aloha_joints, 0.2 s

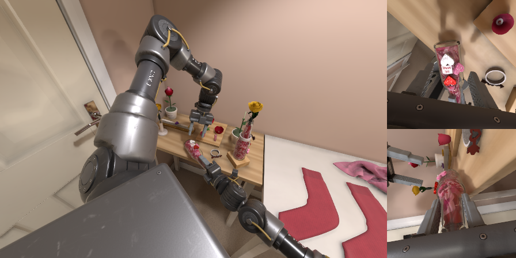R joints 52 -11 -98 83 5 -16 -45, 364 358 51, 12 98 -16, 14 -18 -97, 36. L joints -46 138 15 101 -58 39 8, 415 476 116, -33 -5 -94, 80 -54 -26, 60. Torso joints 620. Base. Head 54 39. Camera 101 70 566, 46 63 -63, 81 -59 0
[-0.801, 2.407, 0.269, 1.770, -1.016, 0.675, 0.143, 0.55, 0.914, -0.200, -1.716, 1.451, 0.086, -0.279, -0.779, 0.33, 0.620, 0.000, 0.000, 0.000, 0.942, 0.683]

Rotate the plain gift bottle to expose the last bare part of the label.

[-0.760, 2.406, 0.183, 1.724, -0.957, 0.653, -0.307, 0.49, 0.884, -0.195, -1.671, 1.442, 0.053, -0.264, -0.682, 0.25, 0.620, 0.000, 0.000, 0.000, 0.942, 0.683]
